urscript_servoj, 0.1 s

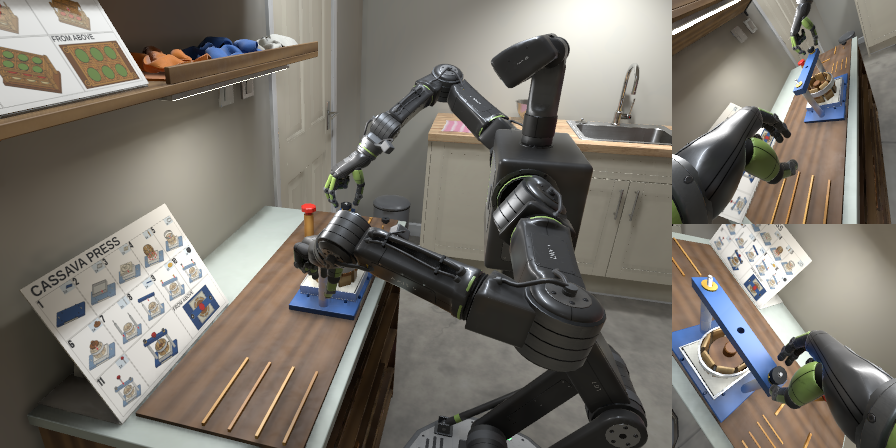R joints 127 42 -124 120 77 -46 61, 463 -109 227, 0 2 -100, 91 41 1, 40, tips 15 19 124, 24 74 125, 6 74 125, -10 40 66, -21 39 59. L joints 122 95 -114 113 124 -58 -44, 391 333 238, 15 -21 -97, -56 79 -26, 35, tips 15 -22 124, 24 -72 125, 6 -72 125, -10 -40 66, -21 -39 60. Torso joints 431. Base. Camera 164 1076 699, 24 -88 -40, -96 -27 0
servoj([2.2195, 0.7362, -2.1671, 2.0997, 1.3356, -0.8040, 1.0666]) # right
rq_move(149) # right
set_thumb([0.015, 0.019, 0.124]) # right
set_index([0.024, 0.074, 0.125]) # right
set_middle([0.006, 0.074, 0.125]) # right
set_ring([-0.010, 0.040, 0.066]) # right
set_little([-0.021, 0.039, 0.059]) # right
servoj([2.1314, 1.6662, -1.9870, 1.9747, 2.1692, -1.0082, -0.7676]) # left
rq_move(161) # left
set_thumb([0.015, -0.022, 0.124]) # left
set_index([0.024, -0.072, 0.125]) # left
set_middle([0.006, -0.072, 0.125]) # left
set_ring([-0.010, -0.040, 0.066]) # left
set_little([-0.021, -0.039, 0.060]) # left
set_torso([0.431])
set_base([0.000, 0.000, 0.0000])

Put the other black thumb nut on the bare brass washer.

servoj([2.2777, 0.8015, -2.1505, 2.0990, 1.4486, -0.8354, 0.9389]) # right
rq_move(143) # right
set_thumb([0.015, 0.018, 0.124]) # right
set_index([0.024, 0.076, 0.125]) # right
set_middle([0.006, 0.075, 0.125]) # right
set_little([-0.021, 0.039, 0.060]) # right
servoj([2.1318, 1.6667, -1.9862, 1.9770, 2.1677, -1.0080, -0.7651]) # left
rq_move(160) # left
set_thumb([0.015, -0.021, 0.125]) # left
set_index([0.024, -0.073, 0.126]) # left
set_little([-0.021, -0.039, 0.059]) # left
